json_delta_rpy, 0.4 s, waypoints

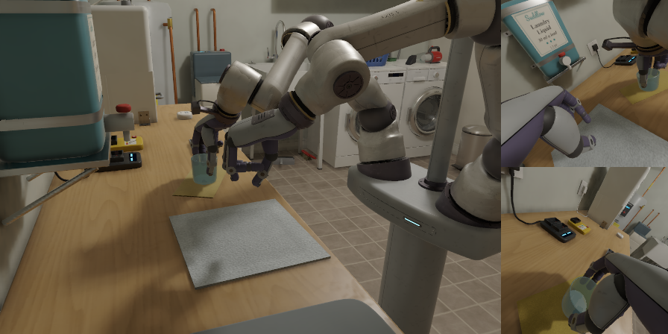R 607 -176 46, 13 1 -99, 1 -100 -1, 55, tips 17 13 137, 26 85 138, 6 84 138, -11 28 71. L 623 100 119, 3 -21 -98, -88 46 -13, 6, tips 17 -31 137, 24 -71 138, 5 -36 99, -11 -31 88. Camera 904 692 398, -41 -83 -37, -90 44 0

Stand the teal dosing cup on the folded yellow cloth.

{"right": {"position": {"x": 0.1, "y": 0.1, "z": 0.2}, "grip": 0.54, "thumb": {"thumb_x": 0.4, "thumb_y": -1.4, "thumb_z": 0.1}, "index": {"index_x": 0.0, "index_y": 1.2, "index_z": 0.3}, "middle": {"middle_x": 0.0, "middle_y": 1.3, "middle_z": 0.1}, "ring": {"ring_x": 0.1, "ring_y": 0.0, "ring_z": 0.3}}, "left": {"position": {"x": 0.1, "y": 0.0, "z": 0.0}, "thumb": {"thumb_x": 0.2, "thumb_y": -0.5, "thumb_z": -0.7}, "index": {"index_x": -0.2, "index_y": -0.3, "index_z": -0.8}, "middle": {"middle_x": 0.0, "middle_y": -0.7, "middle_z": -0.7}, "ring": {"ring_x": 0.0, "ring_y": -0.2, "ring_z": -0.5}}}
